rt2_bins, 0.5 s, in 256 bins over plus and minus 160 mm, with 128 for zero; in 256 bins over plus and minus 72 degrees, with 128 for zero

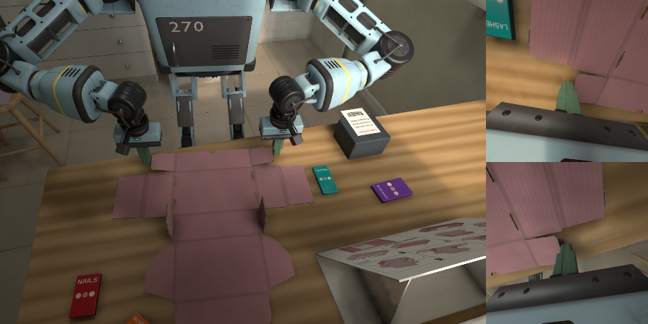R 373 -192 30, 0 -1 -100, 0 -100 1, 0. L 371 188 30, -1 1 -100, 1 -100 -1, 0. Base. Camera 945 0 683, -63 10 -77, 11 99 3

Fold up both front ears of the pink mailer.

0 128 142 134 128 128 128 254 128 114 134 128 128 128 255 128 128 128
